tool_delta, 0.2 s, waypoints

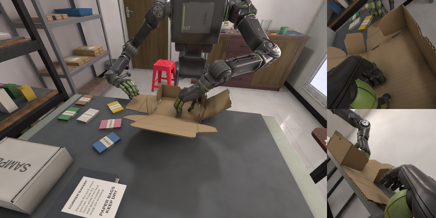R -158 419 660, 52 64 -57, 44 -77 -46, 68, tips 15 5 125, 21 88 126, 4 89 125, -13 89 122, -28 91 108. L 99 412 534, -2 100 -1, 100 2 -5, 24, tips 16 -30 123, 21 -68 124, 4 -71 125, -13 -73 122, -28 -75 109. Base. Camera 437, 0 61 79, 100 1 0

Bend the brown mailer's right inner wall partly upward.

R520572480501499500499t500500500i500500500m500500500r500500500l500500500 L502504510499501500510t500507502i500497501m500498501r500500500l500500500 B500500500
